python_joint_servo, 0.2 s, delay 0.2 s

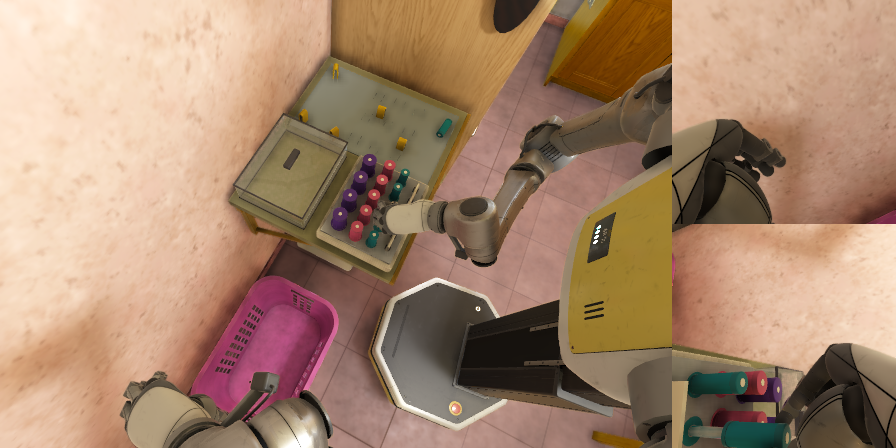R joints 3 28 -67 125 -39 -84 22, 415 -132 160, 41 -51 -76, 81 58 4, 10, tips 15 32 134, 17 68 136, 7 48 71, -11 46 63. L joints 24 50 -11 129 41 -98 41, 579 345 380, 0 0 -100, -100 0 0, 104, tips 9 10 133, 25 -112 135, 6 -113 135, -11 -113 131. Torso joints 910. Base. Camera 426 245 950, 10 -36 -93, -93 -35 3
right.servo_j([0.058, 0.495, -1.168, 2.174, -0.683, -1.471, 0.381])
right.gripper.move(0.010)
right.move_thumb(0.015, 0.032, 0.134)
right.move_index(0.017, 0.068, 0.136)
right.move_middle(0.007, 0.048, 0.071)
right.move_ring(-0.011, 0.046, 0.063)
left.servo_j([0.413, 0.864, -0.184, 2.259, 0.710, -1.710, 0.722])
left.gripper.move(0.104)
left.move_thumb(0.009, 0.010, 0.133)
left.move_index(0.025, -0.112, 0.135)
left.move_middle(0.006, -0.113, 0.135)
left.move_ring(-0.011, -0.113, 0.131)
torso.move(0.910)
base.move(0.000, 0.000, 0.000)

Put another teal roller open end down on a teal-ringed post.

right.servo_j([0.032, 0.538, -1.105, 2.180, -0.529, -1.351, 0.446])
right.gripper.move(0.000)
right.move_thumb(0.016, 0.037, 0.133)
right.move_index(0.018, 0.062, 0.134)
